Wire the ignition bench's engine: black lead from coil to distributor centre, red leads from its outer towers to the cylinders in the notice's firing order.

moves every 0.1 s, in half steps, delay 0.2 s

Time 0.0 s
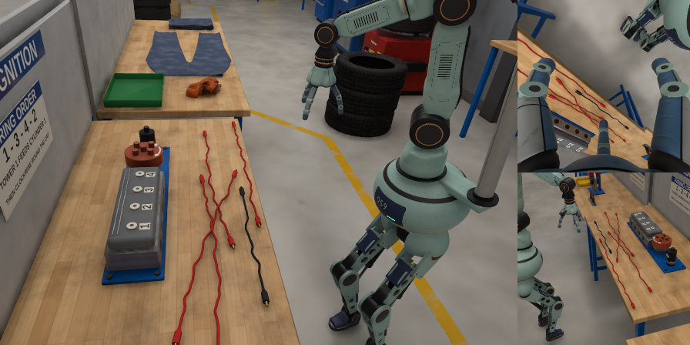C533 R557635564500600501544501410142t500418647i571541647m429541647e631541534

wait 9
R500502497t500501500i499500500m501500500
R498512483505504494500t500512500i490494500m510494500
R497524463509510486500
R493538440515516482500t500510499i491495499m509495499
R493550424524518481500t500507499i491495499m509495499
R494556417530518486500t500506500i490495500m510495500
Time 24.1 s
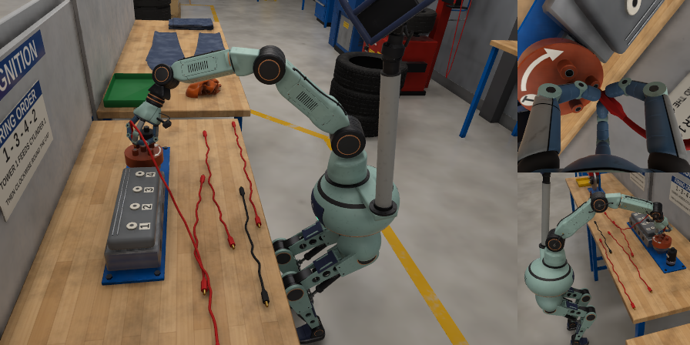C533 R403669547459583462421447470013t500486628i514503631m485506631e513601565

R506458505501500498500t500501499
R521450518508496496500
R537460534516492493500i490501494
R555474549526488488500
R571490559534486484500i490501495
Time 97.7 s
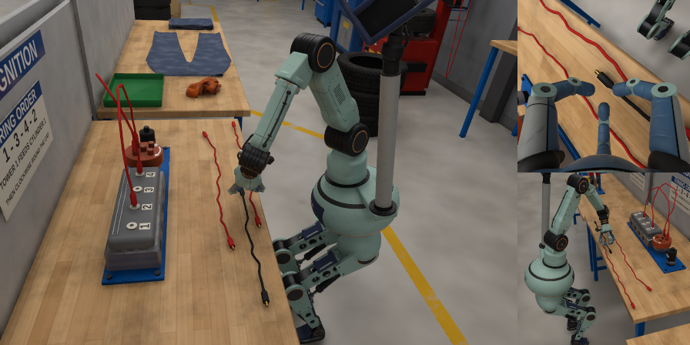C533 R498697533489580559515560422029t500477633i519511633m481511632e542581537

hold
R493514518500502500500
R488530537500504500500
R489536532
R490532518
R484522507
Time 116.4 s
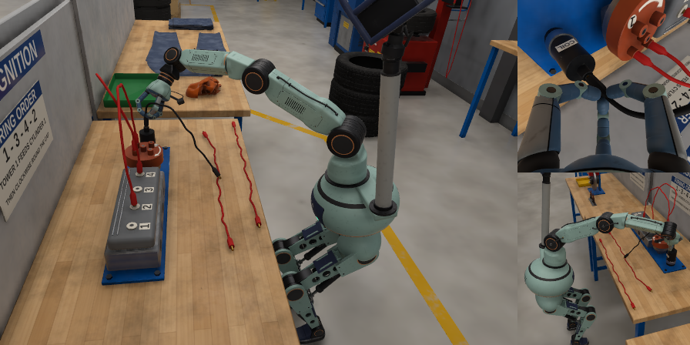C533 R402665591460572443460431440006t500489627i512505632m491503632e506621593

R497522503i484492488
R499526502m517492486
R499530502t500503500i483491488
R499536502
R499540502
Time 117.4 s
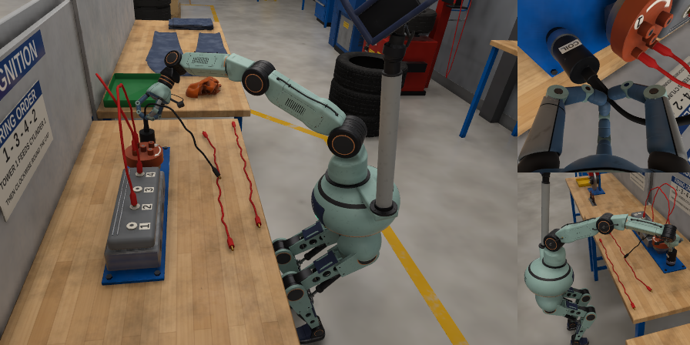C533 R401668592459571443461430441005t500496625i512509632m490507633e506622594

Rm520487484
hold
hold
hold
hold
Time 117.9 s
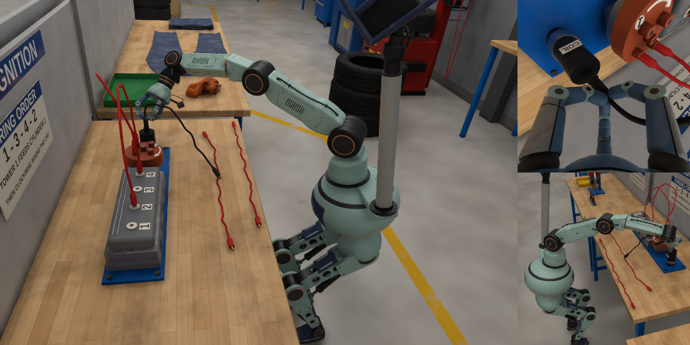C533 R401668592459571443461430441005t500496624i512509633m489508634e506622594

hold
hold
hold
hold
hold
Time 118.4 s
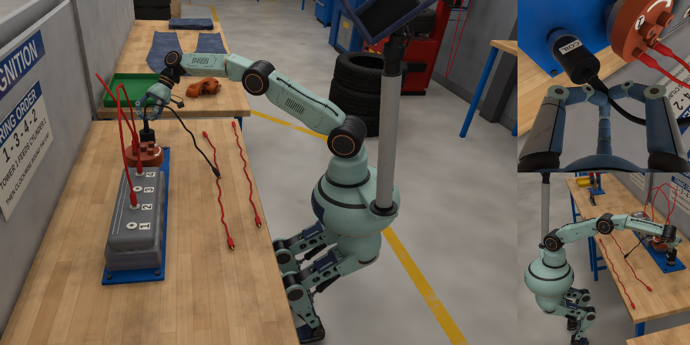C533 R401668592459571443461430441005t500496624i512509633m489508634e506622594

hold
R499526502t500498503i483488487m519487485
R499518502t500492505i491493492m510492491
R499510502t500485508i502499498m497500497
R500502503t500482509i507503500m491504499
R505492512t500483508i508503500m490505500
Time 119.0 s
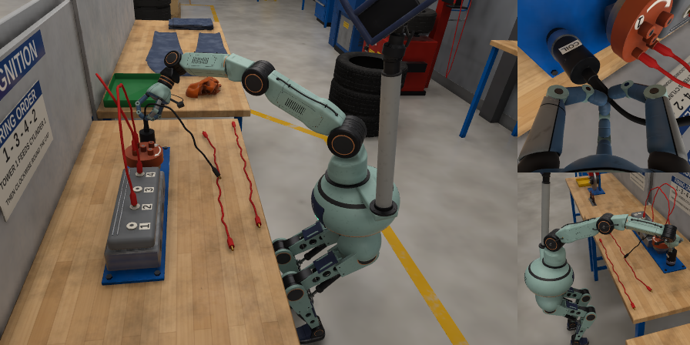C533 R401668592460571443460430441006t500495625i512508633m490507634e506622594

R515482523t500492503i507503501m492504501
R528472542t500498500i503501500m497502500
R540466552500502497500t500501499m499500500
R562464541499512486500
R582466517501522474500
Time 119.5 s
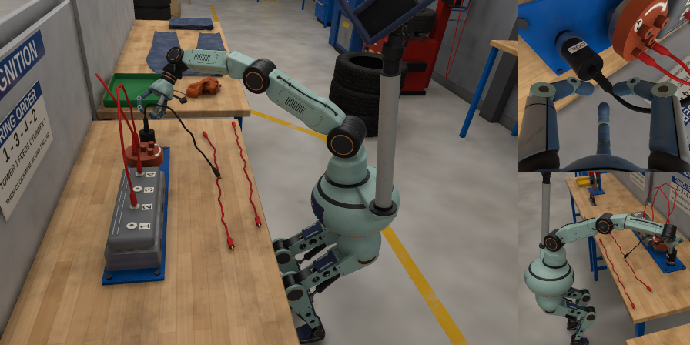C533 R405664597460572443459431441031t500476633i520511633m480512633e508620596

R599472491502532463500
R603482477503538459500
R605488471505540457500
R608488470506540458500
R608488468508542460500
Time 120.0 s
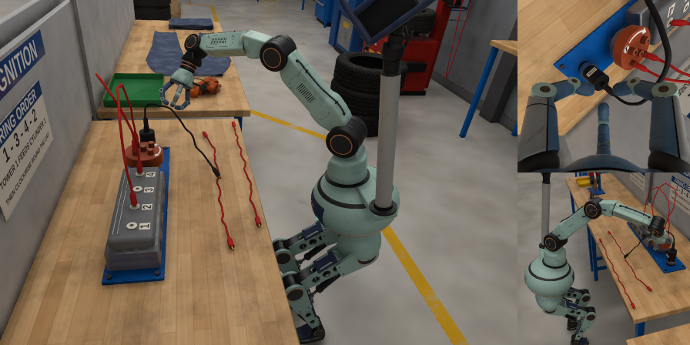C533 R428657600467581452431444454030t500477633i520511633m480511633e523596589

R606492464511544459500
R601498457513546459500
R596506447516550459500
R581520432521554463500
R562532419524554468500
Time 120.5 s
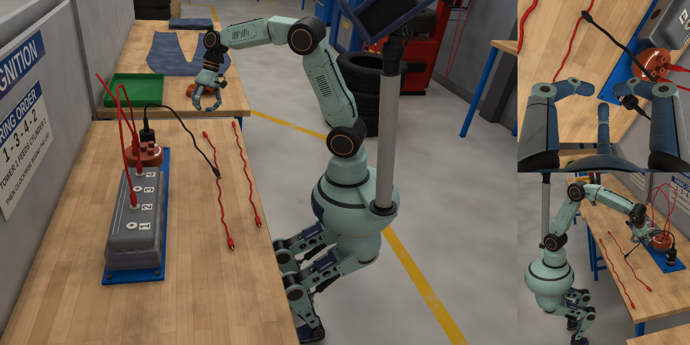C533 R457656591482593469404477487030t500477633i520511633m480511633e543577573

R535548412525550476500
R511560412523544485500
R499570423518534494500
R498574441514526499500
R498576465507516501500
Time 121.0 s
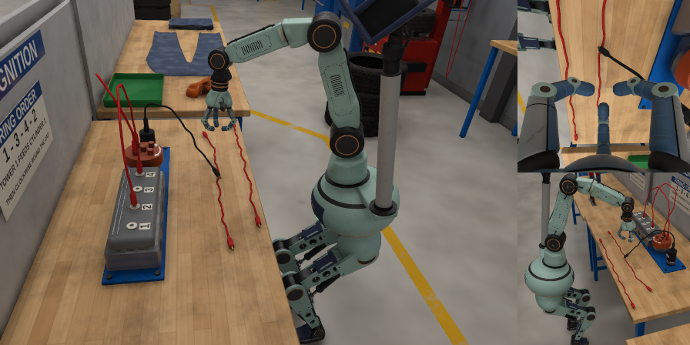C533 R472666571496600494405498532030t500477633i520511633m480511633e552573563

R497574485
R500568497500502500500
R500556500
R500532500
hold
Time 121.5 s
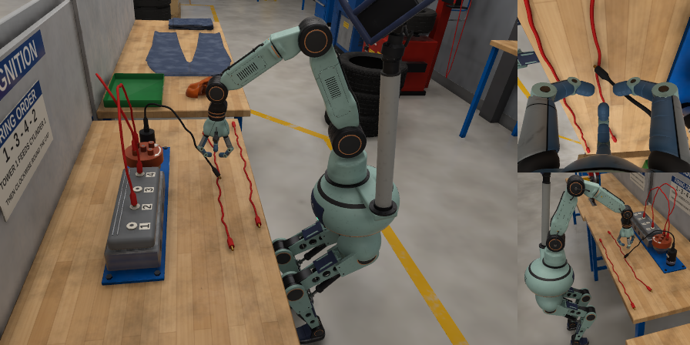C533 R471686562497600502410496544030t500477633i520511633m480511633e544576560

hold
hold
R505514497512494510500
R511530493523490522500
R511538493523490522500
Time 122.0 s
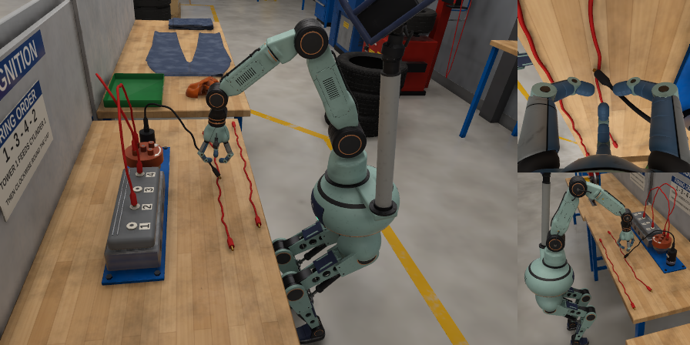C533 R471690562497600502410496544030t500477633i520511633m480511633e542577560

R505542497517492517500
R500538500511496509500
R496532502
R496518502
hold
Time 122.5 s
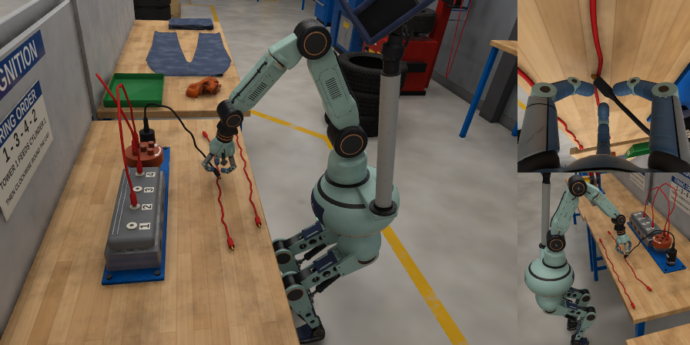C533 R472700561481597518409476534030t500477633i520511633m480511633e542577557

hold
hold
R499476502
R497456503498504496500
R494460508491520479500
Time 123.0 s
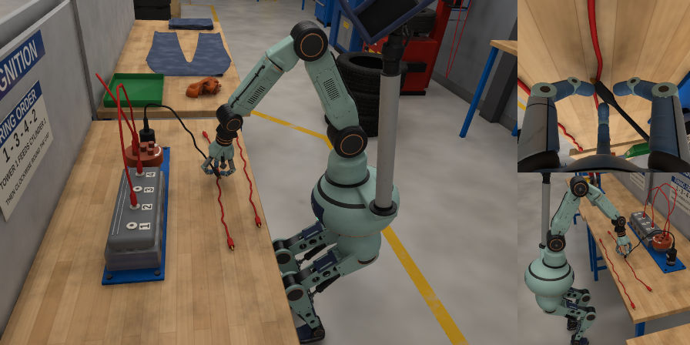C533 R471702562481596518409475534030t500477633i520511633m480511633e541578557

R485474511483536465500
R481486513472540458500
R483492514464534459500
R487496513460524469500
R490498512464518478500
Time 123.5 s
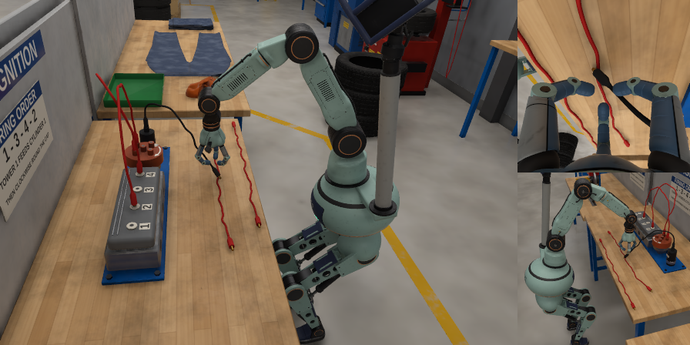C533 R469694564509600503419506558030t500477633i520511633m480511633e536581560

R495498506478510489500
hold
hold
hold
hold
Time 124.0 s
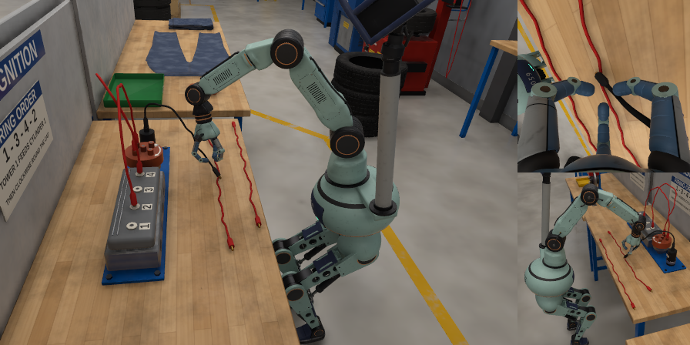C533 R468693565522596480428529563030t500477633i520511633m480511633e526588567

R507496495511490512500
R515492489521478525500
R523488485526466537500
R523490485525462542500
R519490487520466538500
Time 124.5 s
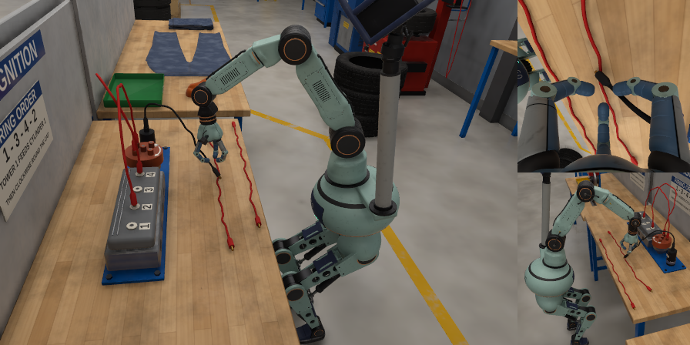C533 R470692564511599492418513556030t500477633i520511633m480511633e532584564

R513492490514472530500
R507496495507482516500
hold
R500500500
hold
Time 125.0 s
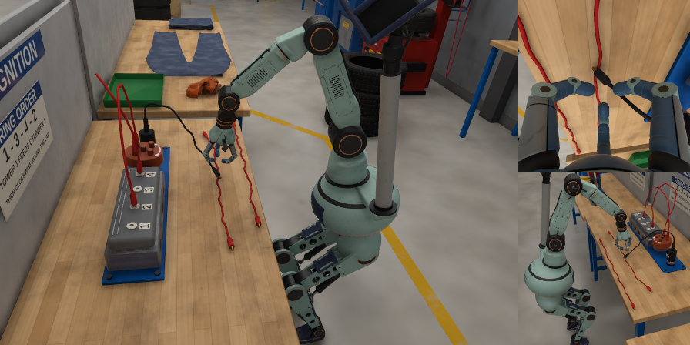C533 R473690562484599506407483533030t500477633i520511633m480511633e549574560

R500504500
R501520498506502502500
R500538497510502506500
R497542497509500505500
R497540500506498502500
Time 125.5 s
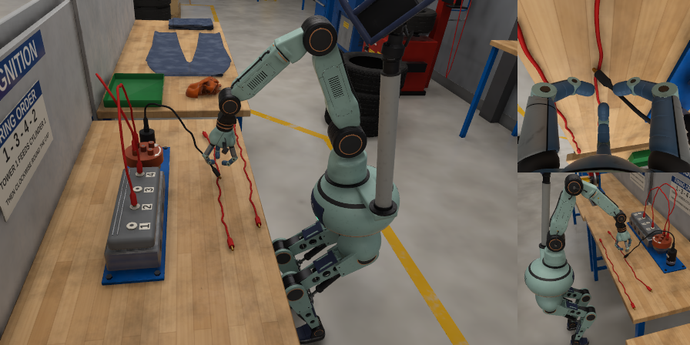C533 R473693562483598508408481533030t500477633i520511633m480511633e548575559

R496534502503500503500
R497526503
R497514503
hold
hold
